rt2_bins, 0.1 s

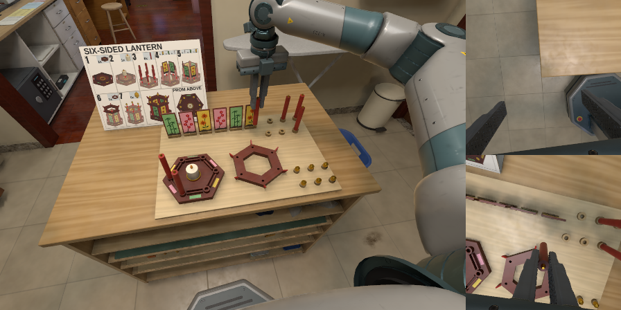R 635 -228 176, 1 -1 -100, 0 -100 1, 16. L 409 443 229, 0 0 -100, 0 -100 0, 128. Base. Head -14 50. Camera 129 -18 576, 62 -16 -77, -25 -97 0

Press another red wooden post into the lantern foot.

0 121 145 127 128 128 128 255 128 128 128 128 128 128 0 128 128 128 128 128
